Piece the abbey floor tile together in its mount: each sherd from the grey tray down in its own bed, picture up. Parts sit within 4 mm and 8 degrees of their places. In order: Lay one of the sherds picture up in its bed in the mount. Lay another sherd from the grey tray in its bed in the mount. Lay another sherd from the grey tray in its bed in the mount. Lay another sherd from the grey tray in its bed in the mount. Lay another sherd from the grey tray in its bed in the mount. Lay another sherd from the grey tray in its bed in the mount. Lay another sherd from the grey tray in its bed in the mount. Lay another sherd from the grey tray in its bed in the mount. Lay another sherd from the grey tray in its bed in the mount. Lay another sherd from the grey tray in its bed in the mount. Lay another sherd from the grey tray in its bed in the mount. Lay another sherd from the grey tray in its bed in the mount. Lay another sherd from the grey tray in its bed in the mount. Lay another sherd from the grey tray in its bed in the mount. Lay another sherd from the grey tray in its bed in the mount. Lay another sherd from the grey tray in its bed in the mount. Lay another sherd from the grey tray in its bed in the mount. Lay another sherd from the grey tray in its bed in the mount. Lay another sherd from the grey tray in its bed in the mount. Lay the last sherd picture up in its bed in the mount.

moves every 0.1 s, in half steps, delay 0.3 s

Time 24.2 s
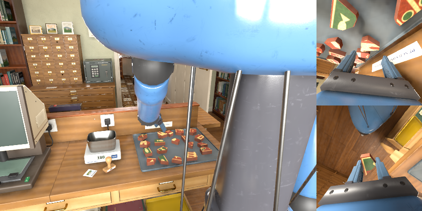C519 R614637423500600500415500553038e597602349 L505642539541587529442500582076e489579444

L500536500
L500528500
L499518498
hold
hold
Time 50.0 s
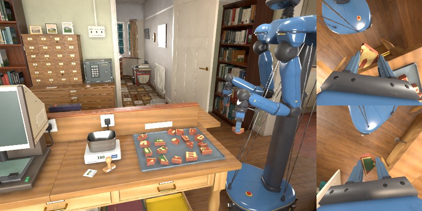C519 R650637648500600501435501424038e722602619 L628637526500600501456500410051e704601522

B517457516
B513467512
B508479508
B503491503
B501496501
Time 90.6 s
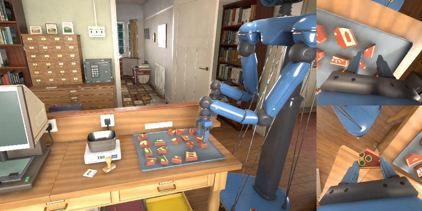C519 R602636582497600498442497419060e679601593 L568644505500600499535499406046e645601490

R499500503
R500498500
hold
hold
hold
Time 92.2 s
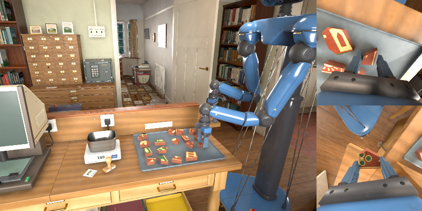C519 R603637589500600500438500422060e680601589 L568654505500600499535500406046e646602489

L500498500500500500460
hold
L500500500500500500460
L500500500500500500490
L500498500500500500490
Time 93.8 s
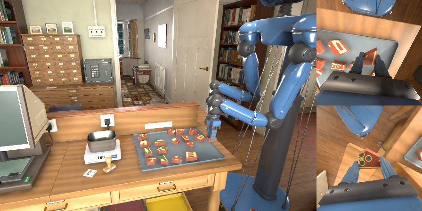C519 R603637589500600500438500422060e680601589 L581639497497600501515501401033e658605486

L599498435496552497500
L600500437496552497500
L597500439495548496500
L584500446497536495500
L568500457500522496500
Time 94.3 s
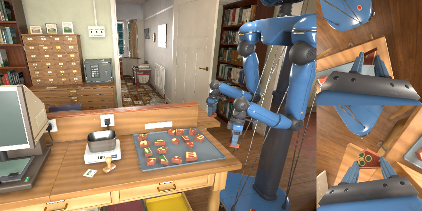C519 R603637589500600500438500422060e680601589 L607638479496600500467499406033e685605484

L543500474500510496500
L523500487
L508500493
hold
hold
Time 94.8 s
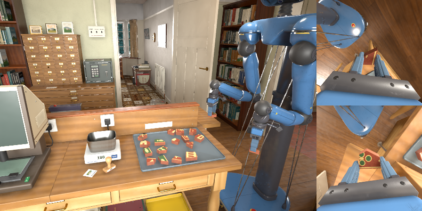C519 R604637589500600500438500422060e680601589 L627637467499600500442499419033e700601494

hold
B499499501
B498497502
B496493504
B493488506
L502498503 B491484508
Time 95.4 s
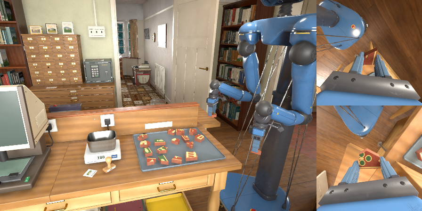C519 R604637589500600500438500421060e680601590 L628637466500600500442500419033e700601494

B489480509
B487477511
B485474514
B484471516
B482468516
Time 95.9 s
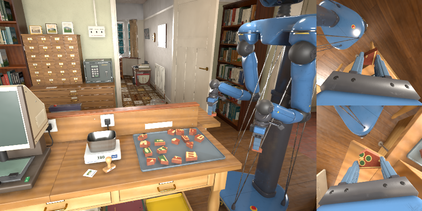C519 R605637595500600500440500420060e682601597 L633637472500600500444500417033e704601502

B480465517
B479463519
B478460521
B477458521
B476457522
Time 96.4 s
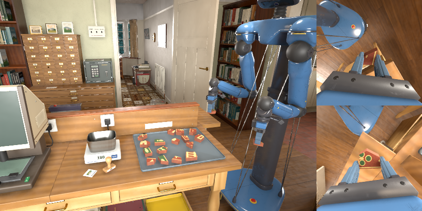C519 R607637608500600500445500417060e684601615 L642637488500600500449500414033e712601522

B476456523
B475455523
B475455523
B475455523
B475455523
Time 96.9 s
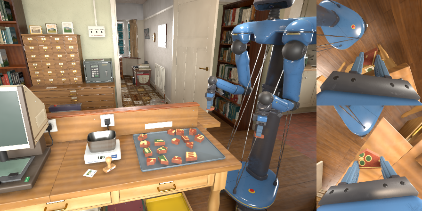C519 R610637629500600500453500412060e685601646 L656637513500600500457500410033e722601556

B475456523
B476457522
B477458521
B478459521
B479462520
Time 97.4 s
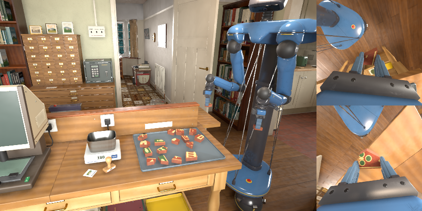C519 R610637650500600500461500408060e684601673 L666637538500600500465499406033e729601587

B480464519
B481467517
B482469516
B484472514
B486476512
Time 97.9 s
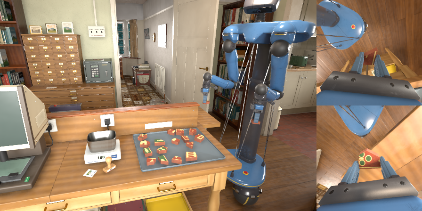C519 R609637666500600500467500405060e681601692 L673637558500600499471499404033e731601608

B488479510
B490483509
B493487507
B495491505
L501500497502500499500 B497494503
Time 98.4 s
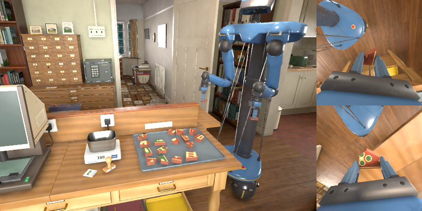C519 R607637679500600500472500404060e679601708 L677637574500600499476499403033e733601627

hold
B499497501
B498493503
B496487505
B494482507
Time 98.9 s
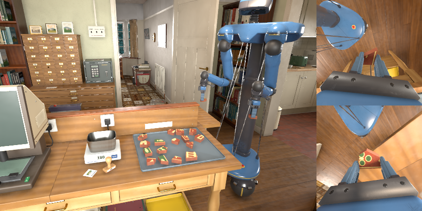C519 R607637682500600500474500403060e677601713 L678637579500600500478500402033e732601633

B493477508
B492473510
B491469512
B489466513
B488463514
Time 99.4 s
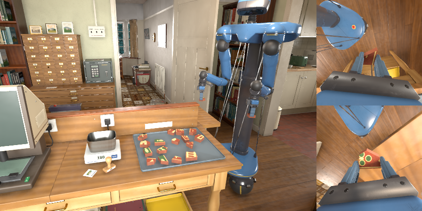C519 R604637687500600500476500403060e674601720 L677637586500600500480500402033e731601641

B488460516
B488457517
B487454518
B486452518
B485451519
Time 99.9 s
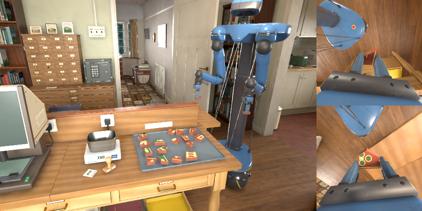C519 R597637702500600500481500402060e665601738 L675637604500600500485500401033e726601662

B485451519
B485450519
B485449519
B486450519
B486451519
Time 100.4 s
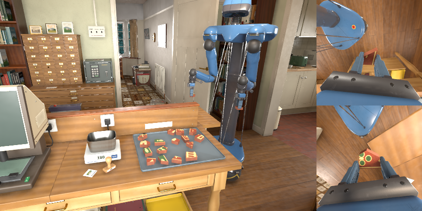C519 R585637721500600500488500401060e651601761 L671637629500600500492500400033e717601690

B486453518
B486455518
B487457517
B488460515
B489463514
